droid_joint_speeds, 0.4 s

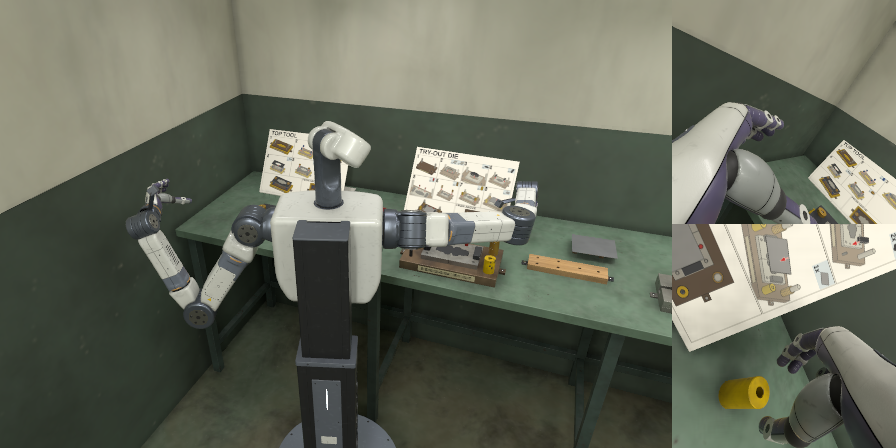R joints 64 71 -67 56 76 -39 -21, 611 -701 87, 8 -38 -92, 100 4 7, 58, tips 15 10 124, 24 83 125, 6 84 125, -10 40 66, -22 39 59. L joints -5 29 95 131 90 -88 49, 268 519 355, 84 -49 -23, -54 -79 -28, 96, tips 15 12 123, 21 -106 124, 4 -106 125, -13 -107 122, -28 -104 102. Torso joints 699. Base. Camera -1170 -144 1075, 86 9 -50, 9 -100 -3

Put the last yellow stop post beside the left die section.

[-0.13, -0.06, -0.01, -0.07, 0.03, 0.15, -0.01, 0.64, 0.003, 0.051, -0.005, 0.000, -0.026, -0.002, 0.000, -0.025, -0.003, 0.000, 0.000, -0.006, 0.000, 0.000, -0.006, 0.00, 0.00, 0.00, 0.00, 0.00, 0.00, 0.00, 0.00, 0.000, 0.000, 0.000, 0.000, 0.000, 0.000, 0.000, 0.000, 0.000, 0.000, 0.000, 0.000, 0.000, 0.000, 0.000, 0.000, 0.000, 0.000, 0.000]
